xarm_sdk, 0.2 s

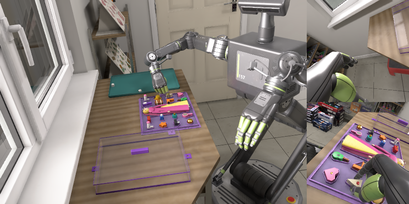R 252 -421 29, -27 16 -95, 52 86 0, 5, tips 15 33 124, 16 59 125, 7 46 63, -10 42 56, -22 42 51. L 453 287 242, 0 0 -100, -100 0 0, 96, tips 15 12 123, 21 -106 124, 4 -106 125, -13 -107 122, -28 -104 102. Base. Camera 1033 702 762, -45 -75 -49, -82 56 -11
right.set_servo_cartesian([252.2, -420.7, 29.1, -179.8, -18.1, 148.9])
right.set_gripper_position(40)
right.move_thumb(15.3, 32.9, 124.4)
right.move_index(15.9, 59.4, 125.4)
right.move_middle(6.7, 45.6, 62.8)
right.move_ring(-10.3, 42.0, 56.3)
right.move_little(-22.0, 41.7, 50.9)
left.set_servo_cartesian([453.3, 287.4, 241.9, 179.9, 0.1, -90.0])
left.set_gripper_position(850)
left.move_thumb(15.1, 12.0, 123.1)
left.move_index(21.1, -105.7, 124.2)
left.move_middle(4.0, -106.2, 125.3)
left.move_ring(-12.5, -106.9, 121.5)
left.move_little(-28.1, -104.4, 102.2)
base.move(0.0, 0.0, 0.0)

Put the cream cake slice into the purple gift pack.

right.set_servo_cartesian([252.3, -421.3, 27.4, -179.9, -18.1, 148.9])
right.set_gripper_position(0)
right.move_thumb(15.4, 34.0, 123.9)
right.move_index(15.9, 58.5, 124.9)
right.move_middle(6.6, 44.7, 63.3)
right.move_ring(-10.5, 42.1, 56.2)
right.move_little(-21.6, 41.7, 50.8)
left.set_servo_cartesian([453.3, 287.5, 241.8, 179.9, 0.1, -90.0])
base.move(-0.1, -0.1, 0.0)
